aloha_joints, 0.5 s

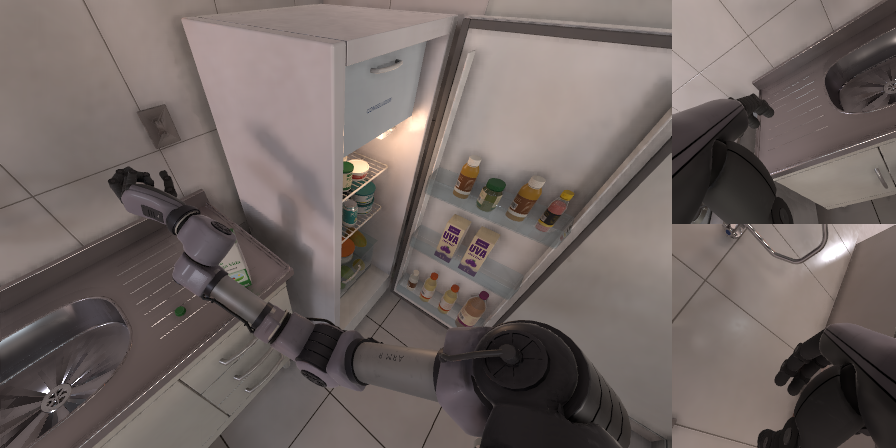R joints 41 2 76 -40 -7 -46, 765 -340 1198, 69 -67 25, 62 74 27, 44, tips 15 18 124, 23 77 125, 5 76 125, -11 40 66, -27 38 60. L joints 57 26 95 27 -114 2, 593 424 1142, 0 0 -100, -100 0 0, 96, tips 15 38 106, 29 -133 105, 5 -133 105, -19 -133 101, -45 -125 81. Torso joints 479. Base. Camera 194 -75 1516, 30 -65 -70, -91 -41 0
[0.988, 0.460, 1.660, 0.475, -1.993, 0.043, 1.00, 0.015, 0.038, 0.106, 0.029, -0.133, 0.105, 0.005, -0.133, 0.105, -0.019, -0.133, 0.101, -0.045, -0.125, 0.081, 0.723, 0.037, 1.320, -0.696, -0.125, -0.811, 0.46, 0.015, 0.018, 0.124, 0.023, 0.077, 0.125, 0.005, 0.076, 0.125, -0.011, 0.040, 0.066, -0.027, 0.038, 0.060, 0.479, 0.000, 0.000, 0.000]

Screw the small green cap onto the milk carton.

[0.989, 0.460, 1.660, 0.477, -1.993, 0.043, 1.00, 0.015, 0.038, 0.107, 0.029, -0.133, 0.105, 0.005, -0.133, 0.105, -0.019, -0.133, 0.101, -0.045, -0.125, 0.081, 0.804, -0.065, 1.233, -0.577, -0.368, -0.702, 0.45, 0.015, 0.018, 0.124, 0.023, 0.077, 0.125, 0.005, 0.076, 0.125, -0.011, 0.040, 0.066, -0.027, 0.038, 0.059, 0.479, 0.000, 0.000, 0.000]
